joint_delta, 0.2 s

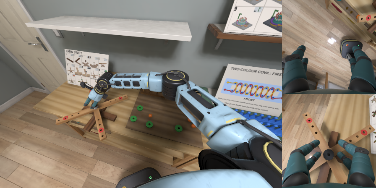R joints 85 6 -96 66 -85 42 -101, 574 143 138, 24 60 -76, 93 -37 0, 45, tips 19 -30 131, 19 30 131, -19 30 131, -19 -30 131. L joints 111 80 -92 83 -89 109 -87, 431 517 282, 0 0 -100, 0 -100 0, 112, tips 19 66 131, 19 -66 131, -19 -66 131, -19 66 131. Torso joints 691. Base. Head -19 46. Camera 130 -24 592, 65 -23 -73, -33 -94 0

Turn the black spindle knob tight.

R533508518515514532511499t500499500i500500500m500500500r500500500 B500500500 E500500
